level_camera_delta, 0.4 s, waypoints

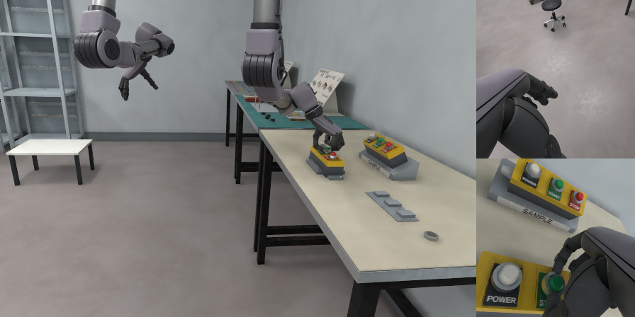R 329 348 1076, 0 100 1, 96 0 -29, 14, tips 15 26 109, 22 64 109, 5 45 63, -12 43 56, -28 40 51. L -374 188 1274, 23 92 33, 95 -28 13, 96, tips 15 12 123, 26 -105 124, 5 -106 125, -16 -106 122, -40 -102 103. Base. Camera 1211, 1 34 94, 100 -4 0

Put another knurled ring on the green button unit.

R496501501499575500486t501505498i499493497m500500501r500499500l500500500 L500500500500500500500 B500500500
